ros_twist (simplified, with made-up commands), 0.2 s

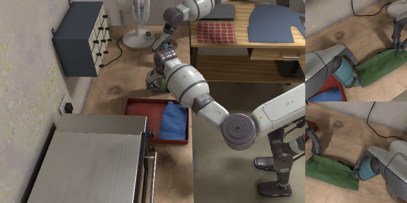R 774 -227 862, -34 28 -90, 92 -7 -38, 0, tips 20 50 154, 27 65 155, 6 60 154. L 777 -25 865, -40 -19 -90, -92 11 38, 52, tips 21 -21 153, 30 -94 154, 6 -94 155. Base. Camera 700 984 1855, 9 -67 -74, -100 -9 -4

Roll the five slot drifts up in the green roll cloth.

right_twist: {linear: {x: 0.000, y: 0.000, z: 0.000}, angular: {x: 0.00, y: 0.00, z: 0.00}}
right_gripper: {position: 0.000}
right_thumb: {thumb_x: 0.000, thumb_y: 0.000, thumb_z: 0.000}
right_index: {index_x: 0.000, index_y: 0.000, index_z: 0.000}
right_middle: {middle_x: 0.000, middle_y: 0.000, middle_z: 0.000}
left_twist: {linear: {x: -0.001, y: -0.003, z: -0.003}, angular: {x: 0.01, y: -0.02, z: -0.02}}
left_gripper: {position: 0.052}
left_thumb: {thumb_x: 0.000, thumb_y: 0.000, thumb_z: 0.000}
left_index: {index_x: 0.000, index_y: 0.000, index_z: 0.000}
left_middle: {middle_x: 0.000, middle_y: 0.000, middle_z: 0.000}
cmd_vel: {linear: {x: 0.000, y: 0.000}, angular: {z: 0.00}}
